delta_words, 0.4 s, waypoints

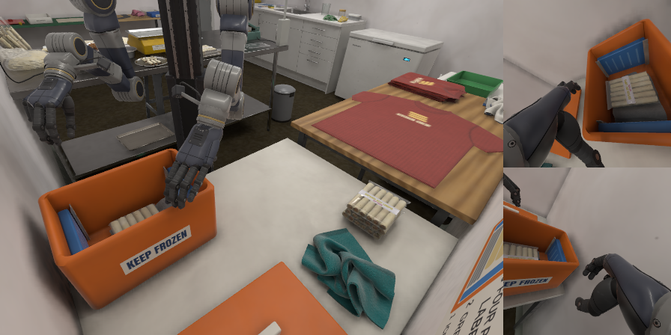R -450 344 530, 1 96 -30, 1 -30 -96, 46, tips 15 17 124, 24 77 125, 6 77 125, -10 40 66, -22 39 59. L -113 393 434, 0 100 1, 42 -1 91, 96, tips 15 36 107, 21 -130 107, 4 -130 108, -12 -131 104, -30 -123 85. Base. Camera 597, 3 62 78, 100 -5 0

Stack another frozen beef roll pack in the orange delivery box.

R right 0t500500500i500500500m500501500r500500500l500500499 L right 145 down 17 away 23 ccw 20t500500500i500500500m500500500r500500500l499498498 B500500500
